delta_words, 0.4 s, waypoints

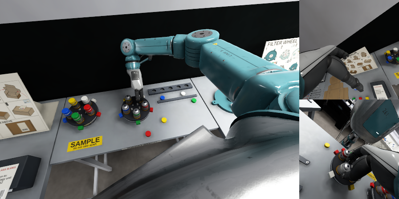R -53 466 370, -1 100 -1, 13 -1 -99, 39, tips 15 20 125, 24 74 126, 7 74 125. L -509 60 90, 0 100 0, 52 0 -85, 96, tips 15 12 123, 21 -106 124, 4 -106 125. Base. Head -31 54. Camera 588, 0 81 59, 100 0 0

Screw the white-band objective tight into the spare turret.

R down 5 ccw 28 tipright 1 close 14t500507500i500491500m500493500 L near 1 tipaway 0 B500500500 E501500
